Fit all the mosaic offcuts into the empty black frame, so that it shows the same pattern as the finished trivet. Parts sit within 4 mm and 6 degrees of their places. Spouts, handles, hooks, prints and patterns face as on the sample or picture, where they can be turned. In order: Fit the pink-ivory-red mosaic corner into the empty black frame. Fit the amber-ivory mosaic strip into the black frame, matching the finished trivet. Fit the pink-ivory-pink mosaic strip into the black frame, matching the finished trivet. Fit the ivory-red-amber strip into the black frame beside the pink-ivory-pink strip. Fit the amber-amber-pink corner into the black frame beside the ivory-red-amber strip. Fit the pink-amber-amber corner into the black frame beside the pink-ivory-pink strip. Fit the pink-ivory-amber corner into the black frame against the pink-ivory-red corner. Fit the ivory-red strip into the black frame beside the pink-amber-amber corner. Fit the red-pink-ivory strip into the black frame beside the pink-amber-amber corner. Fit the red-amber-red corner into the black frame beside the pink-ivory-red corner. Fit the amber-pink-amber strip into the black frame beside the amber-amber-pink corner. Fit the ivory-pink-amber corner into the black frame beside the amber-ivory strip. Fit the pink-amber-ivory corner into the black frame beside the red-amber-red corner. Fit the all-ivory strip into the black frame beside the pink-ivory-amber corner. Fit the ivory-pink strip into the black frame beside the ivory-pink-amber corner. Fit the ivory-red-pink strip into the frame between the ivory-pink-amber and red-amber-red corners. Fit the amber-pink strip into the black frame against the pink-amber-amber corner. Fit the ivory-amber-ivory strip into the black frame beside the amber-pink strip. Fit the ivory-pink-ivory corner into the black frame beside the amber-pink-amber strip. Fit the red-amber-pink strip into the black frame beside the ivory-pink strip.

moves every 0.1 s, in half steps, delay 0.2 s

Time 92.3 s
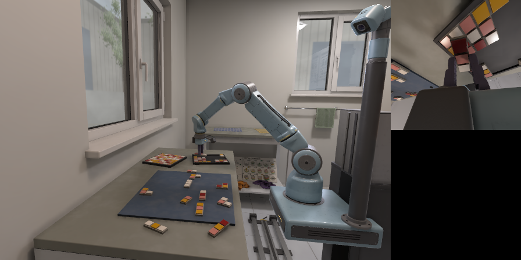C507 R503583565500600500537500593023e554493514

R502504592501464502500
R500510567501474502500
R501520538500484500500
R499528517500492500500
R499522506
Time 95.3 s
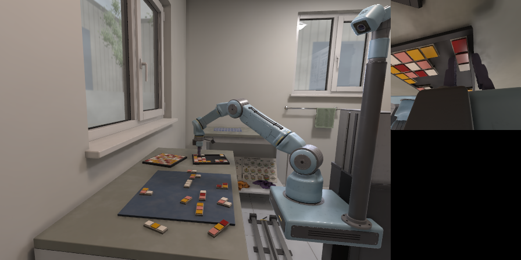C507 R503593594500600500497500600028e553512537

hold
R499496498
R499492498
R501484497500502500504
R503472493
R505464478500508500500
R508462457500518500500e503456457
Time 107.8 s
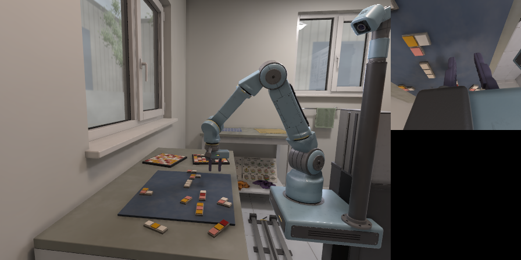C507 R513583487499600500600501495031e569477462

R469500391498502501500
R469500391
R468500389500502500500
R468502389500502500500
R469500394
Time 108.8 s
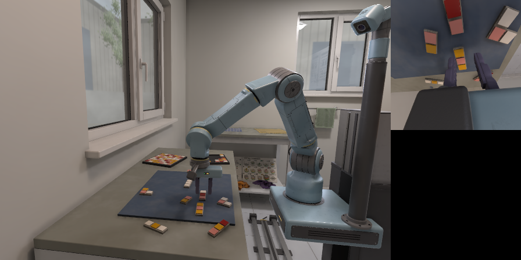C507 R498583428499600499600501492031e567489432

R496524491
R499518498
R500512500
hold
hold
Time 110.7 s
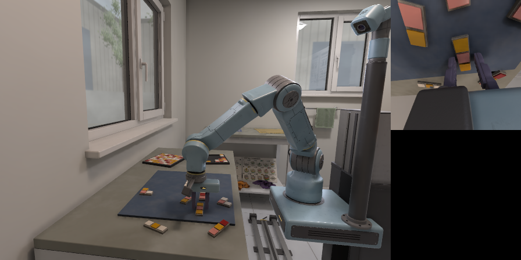C507 R495592420499600499600501491031e563495426

R500500500
hold
hold
R500500500500500500494
hold
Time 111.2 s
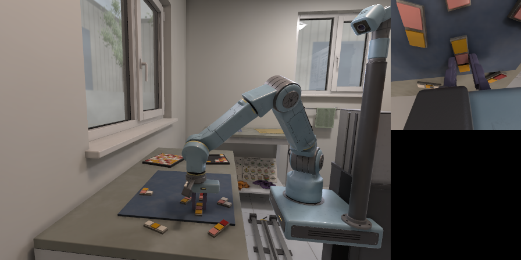C507 R495592420499600499600501491024e563495426

R500496500
R500490500
R501478504
R500466512
R505462530500498500500
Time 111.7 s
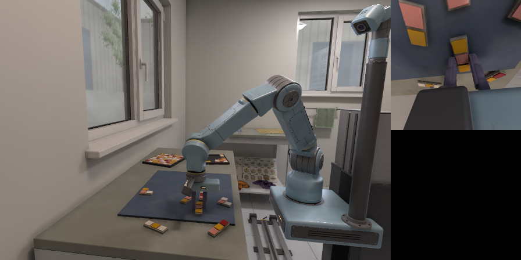C507 R495591421499600499600501491023e563495427

R508466552
R511478579
R511490598500498500500
R515496610
R517500613500498500500
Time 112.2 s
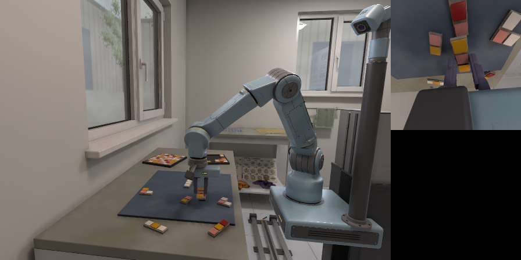C507 R497583434499600499600501492023e566488434

R518500615502498499500
R516500619502498499500
R514500617500498500500
R516500616500496500500
R517500613
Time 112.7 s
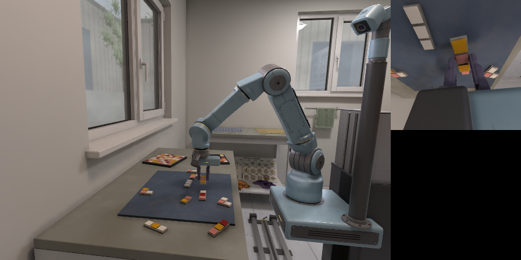C507 R500583466499600499600501495023e564482449

R515500614502498499500e485498550
R515500614e483502551
R515500614500498500500e484502556
R516498616
R514500617500498500500
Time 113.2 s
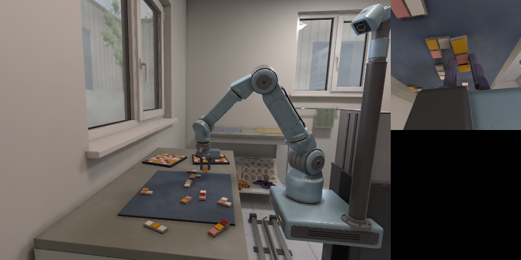C507 R504583498499600500600501497023e561481465

R515500614500496500500
R515500614
R516500616502498499500
R514500617
R514500617500498500500
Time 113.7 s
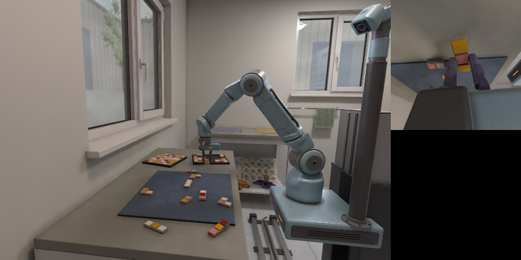C507 R508583530499600500600501500023e556483482

R515500614
R516500612500498500500
R514500606501498502500
R510504584501498502500
R508508564
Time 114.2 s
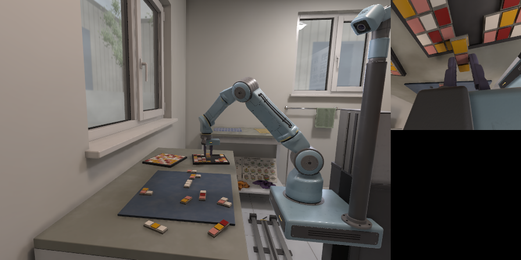C507 R512583561499600500600501502023e552489501

R505518537
R502528518
R501524504
R501516502
R500506500
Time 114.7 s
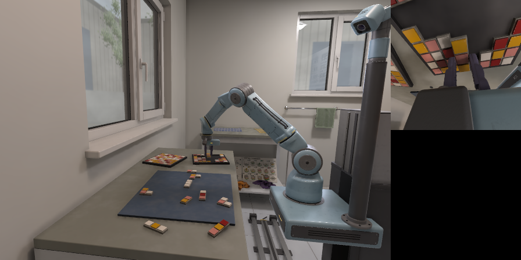C507 R513587573499600500600501503023e551495512

hold
R500500500500498500500
hold
hold
hold
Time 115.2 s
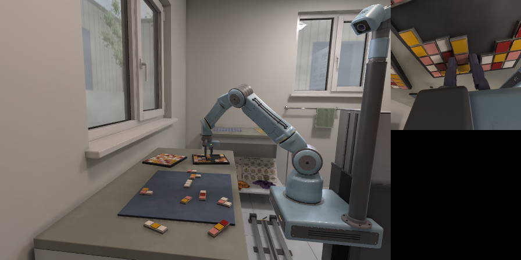C507 R513589573499600500600501503023e550496513

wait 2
R500502500
R500506500
R500510500
R500512500500498500500
R499514498
R495510496
R492504495
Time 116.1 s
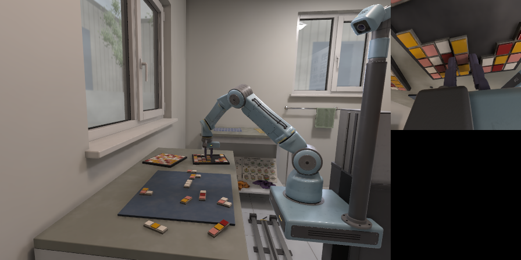C507 R513591573499600500600501504023e550497513

R495500496
hold
hold
hold
R500500500500500500510
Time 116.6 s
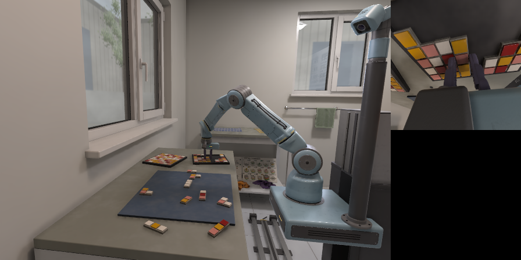C507 R512592572499600500600501504023e549498513

R500500500500500500505
hold
hold
hold
hold
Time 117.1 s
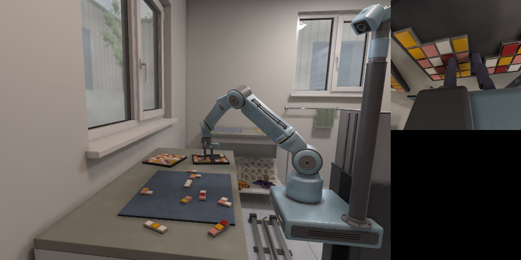C507 R512592572499600500600501504028e549498513

hold
R498498501
R497496499
R500494500
R499484498500502500504
R497470495
R490464480500508500500
R480466463500516500500
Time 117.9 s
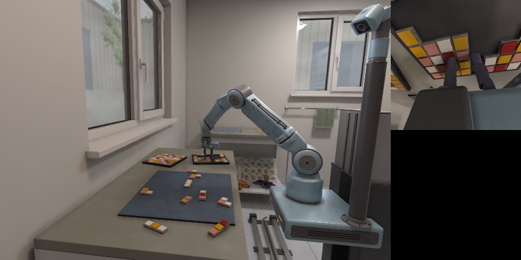C507 R512590572499600500600501504029e549497513

R468478440500526500500
R455488417500534500500
R448496402500540500500
R444500396499544498500e472506413
R443500394499546498500
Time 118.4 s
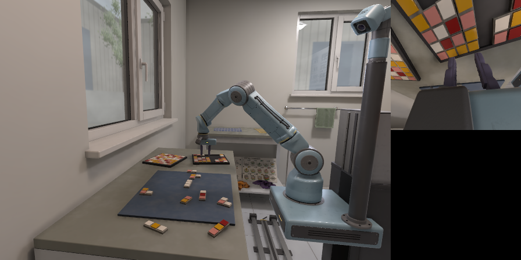C507 R505583559498600500599502485032e548493501

R442500392502546499500
R444500393500544500500
R442502392500544500500
R442500392500546500500
R443500394500546500500
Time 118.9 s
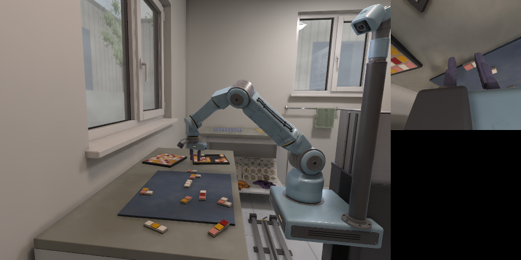C507 R490583530499600500584501446032e542496478

R441500395500544500500
R442502392500546500500
R442502392501546502500
R442500392501546502500
R442500392500544500500
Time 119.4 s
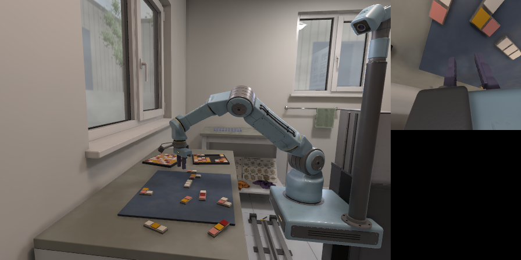C507 R475583501500600500554500416032e538504457

R441500395500544500500
R441500395499546503500
R445500402499544503500
R452502412500536500500
R461508433500528500500
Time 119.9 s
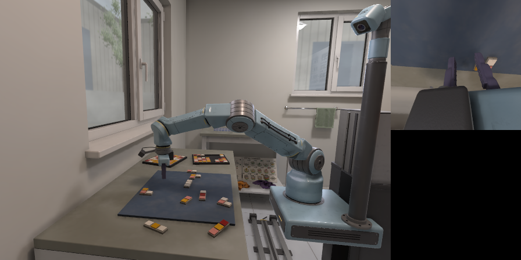C507 R460583471499600501514501401032e535517442

R473514455499520503500
R486524478499512503500
R495526492
R498520497
R500510500500500500500
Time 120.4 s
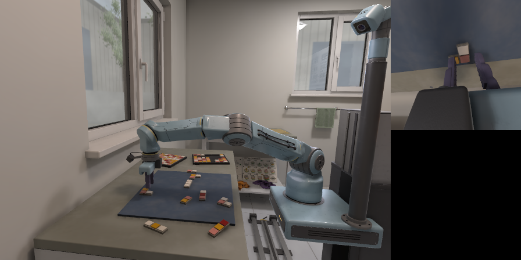C507 R451586454499600501490501400032e531528438

hold
hold
hold
hold
hold
hold
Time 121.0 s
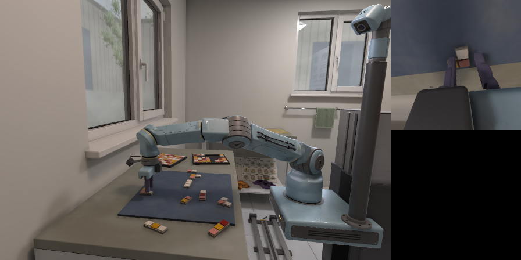C507 R451589454499600501490501401032e531529438

hold
R498502501
R498506501
R498512501
R501514502
R501514502
R500512500
R500508500500498500500
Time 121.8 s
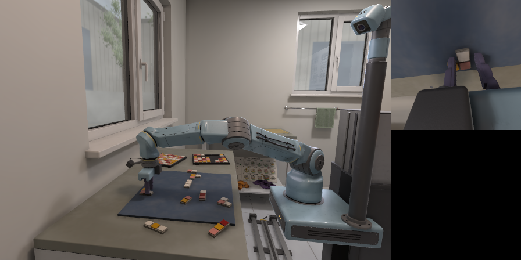C507 R451591454499600501490500401032e530530438

R500504500500498500487
hold
hold
hold
hold
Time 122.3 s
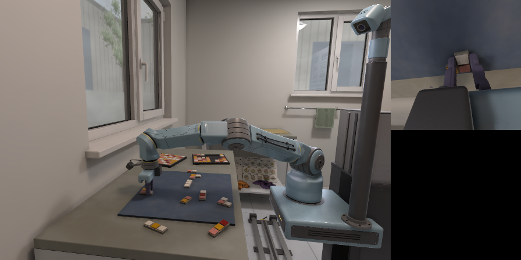C507 R451593454499600501491500400024e530531437

R500496500500500500494
R501490502
R501476504500498500500
R505464511500494500500
R516462528500482500500
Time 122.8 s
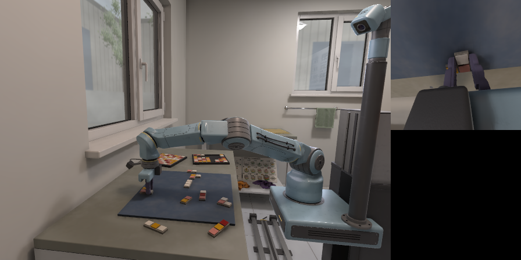C507 R451591454499600501491500400023e530530437

R529466548499468498500
R542478571499452498500e519448518
R551490589499440498500
R558496600499432498500
R562498605500428500500
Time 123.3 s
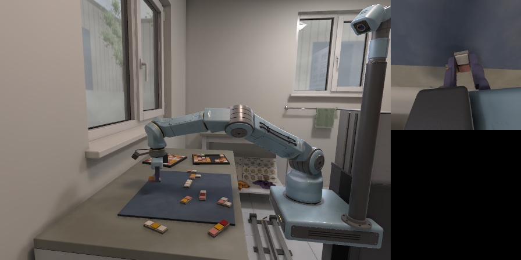C507 R458583467499600500520500402023e533520441

R561500604500428500500
R562500605499428498500
R560500607499428498500
R559500605500428500500
R559500605500428500500
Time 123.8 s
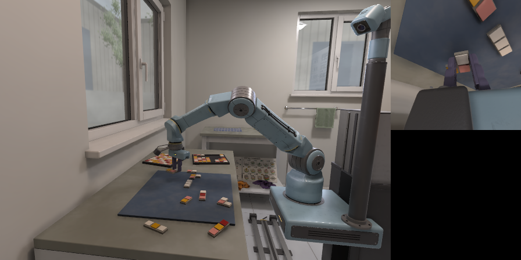C507 R473583496499600499577500436023e539503456

R562498605499428498500
R562498605499428498500
R559500605500430500500
R559500605500428500500
R560500607500428500500
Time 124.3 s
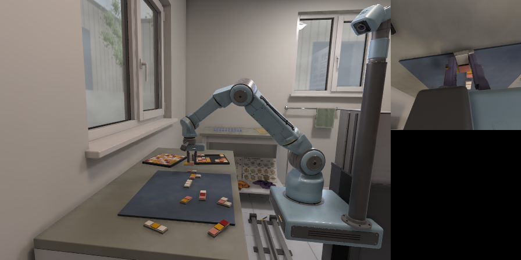C507 R490583525500600499600500498023e545493479

R559498605500428500500
R560500607500428500500
R561498608501428502500
R560500607501428502500e530502576
R559500605500428500500
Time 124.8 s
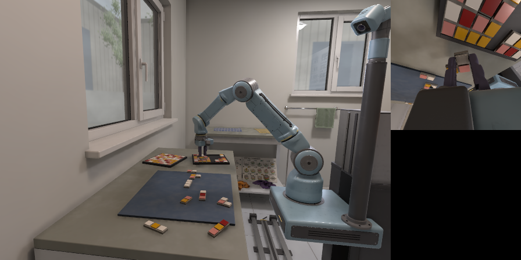C507 R506583555500600499579500561023e553490502

R557500606500428500500
R559500605500430500500
R555500595500434500500
R544504579500446500500
R534508559500460500500
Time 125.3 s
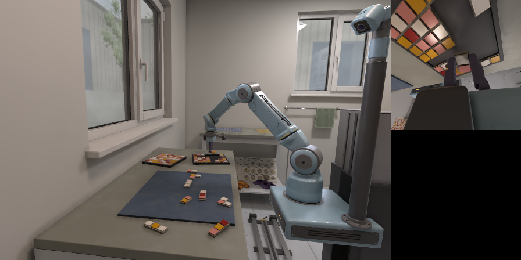C507 R521583584500600500524500597023e562492524

R520520535500474500500
R508526516501488502500
R503524505
R500516500
R499506498500500500500
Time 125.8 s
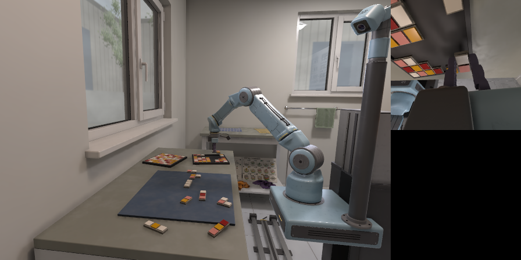C507 R528587595500600500497500600023e567497535

hold
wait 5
R500502500
R498504501
R498506501499502498500
R497508499501502497500
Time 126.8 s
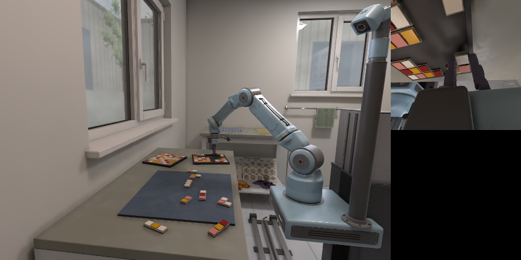C507 R528589595500600500497500600023e567497535

R499512498
R502516499
R504514502
R502508503
R501502502
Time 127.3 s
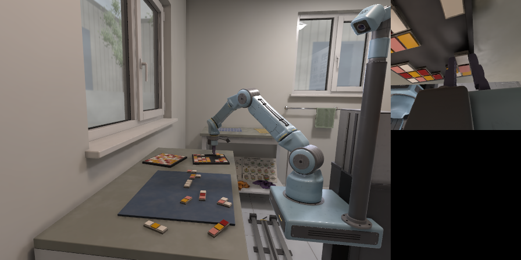C507 R527591595501600501498500600023e565499536

hold
hold
R500500500500500500510
R500500500500500500505
hold
hold
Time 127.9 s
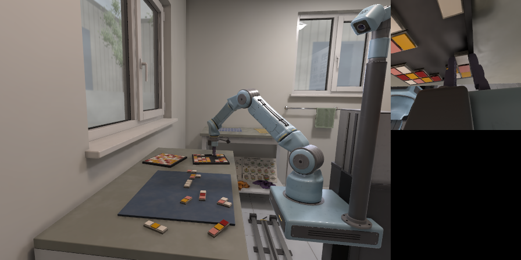C507 R528593595501600501498499600024e565499536

hold
R500498500
R502496499
R500492500
R499484498500500500529
R498472494
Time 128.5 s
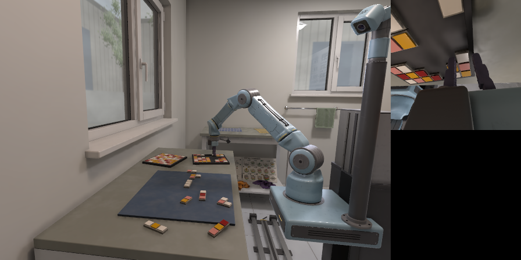C507 R528592595501600501498499600028e566499536

R494464480500502500500
R488464463
R478472440500502500500
R471486419500504500500
R465496403500506500500
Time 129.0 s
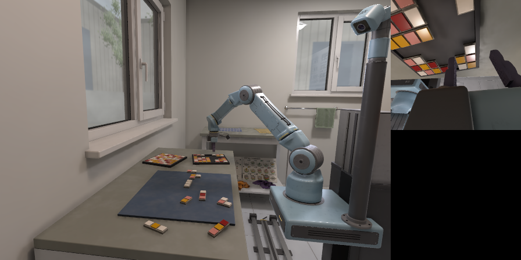C507 R526584589501600501499499600057e567494532

R463498395498506501500
R462498394498506501500
R462500394500506500500
R462500394500504500500
R462500394500504500500
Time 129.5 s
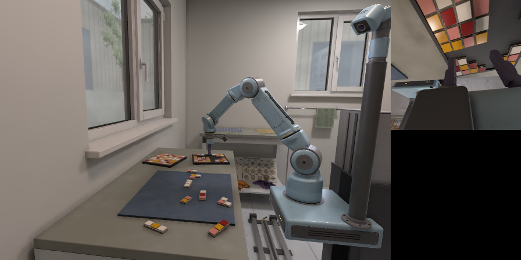C507 R516583562500600500505500600057e565486516

R462500394500506500500
R462500394
R463500395498504501500e486494442
R462500394498506501500
R462500394500506500500
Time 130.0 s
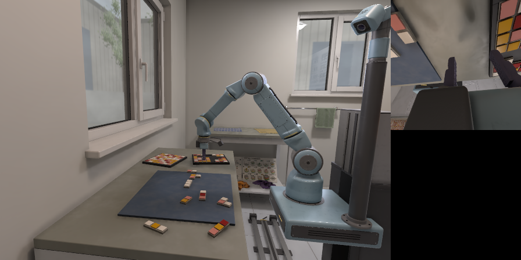C507 R506583533500600500509500600057e562482501

R463500395500506500500
R463500395
R464500401500504500500
R468502414500504500500
R474506431498504501500
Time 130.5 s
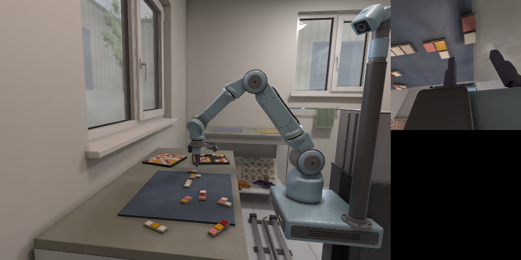C507 R497583504500600500514500599057e559482485

R482512454
R492522477
R496526491
R498520497
R500510500
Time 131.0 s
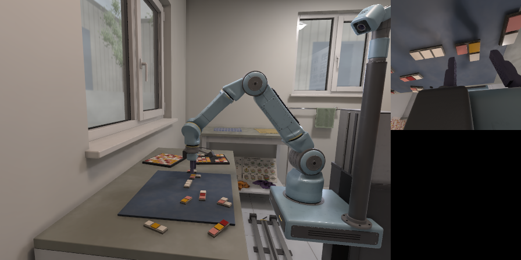C507 R492586490499600499516501599057e555484478

hold
hold
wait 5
R500504500
R500508500500502500500
R500512500
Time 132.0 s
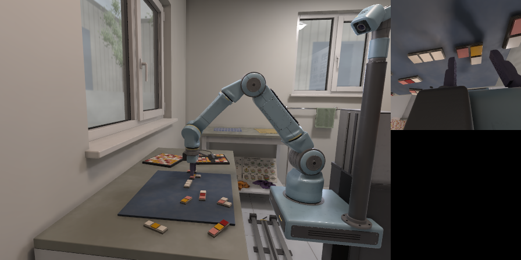C507 R492588490499600499516501599057e554485478

R500514500
R500514500
R499512498
R499508498
R500504500500500500487
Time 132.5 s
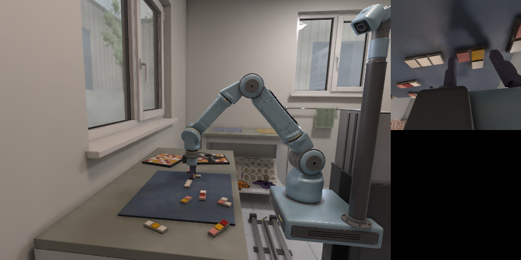C507 R491592490499600499517501599057e552486478

hold
hold
hold
hold
R500496500500500500494
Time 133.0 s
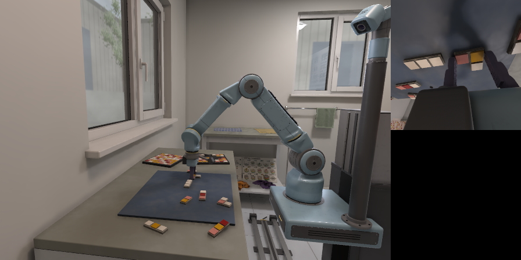C507 R491592490499600499517501598049e551487478

R500490500
R501476504
R505466511
R513462527500498500500
R523466547500496500500
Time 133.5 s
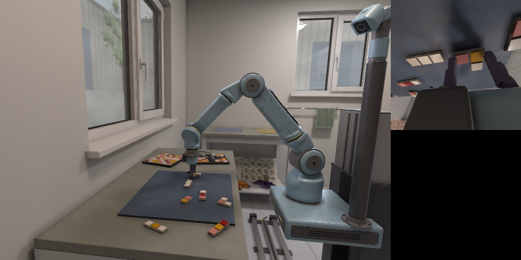C507 R492589491499600499517501598048e553486478

R533478572500496500500
R541492588500494500500
R545498597500492500500
R552498605502492499500
R550498606502492499500
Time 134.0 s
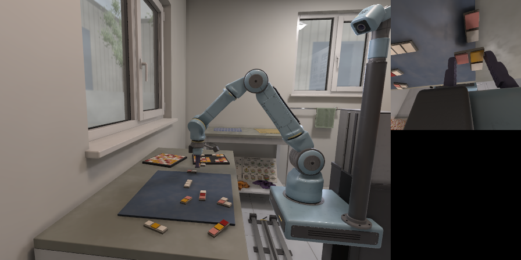C507 R499583508499600499513501599048e559481485

R549500604500492500500
R551500603500494500500
R551500603502494499500
R549500604502492499500
R549500604500492500500
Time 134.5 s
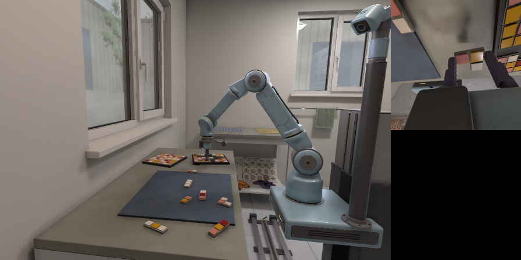C507 R513583537499600500506500600048e565480500

R549500604500494500500
R545502595500494500500
R536504577500494500500
R527508556500496500500
R515518533
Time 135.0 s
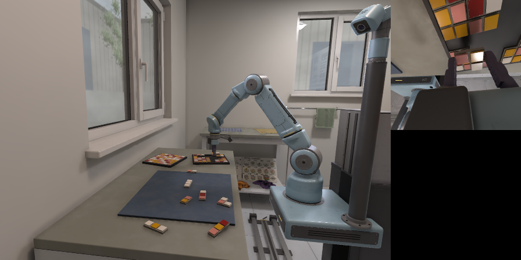C507 R525583564500600500499500600048e569483515

R506526517
R502524503
R500516500
hold
hold
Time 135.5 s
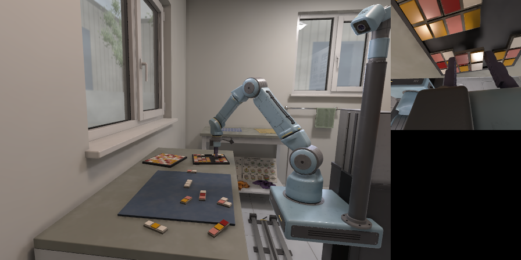C507 R528588571500600500498500600048e569486521

hold
hold
R500500500500498500500
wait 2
R500502500
R499504498
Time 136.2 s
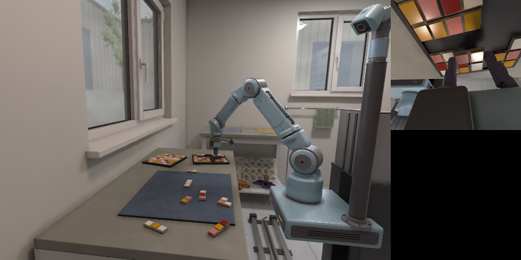C507 R528589571500600500497500600048e569486522

R499506498
R499508498
R500512500499500498500
R500514500
R503510498
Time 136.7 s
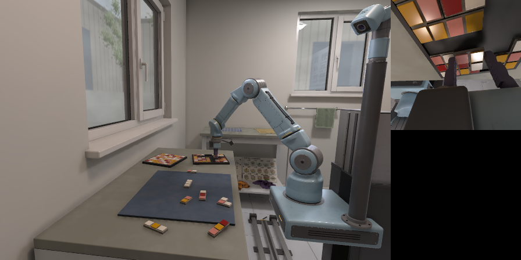C507 R528590571500600500497500600048e568487522

R506504494
hold
hold
hold
R501500497500500500510
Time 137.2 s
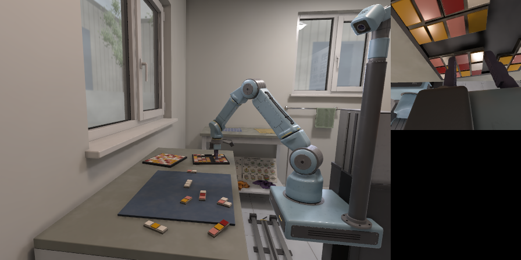C507 R529592570500600500497500600048e568487522

R501500497500500500504
hold
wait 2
R500498500
R500496500
R500492500
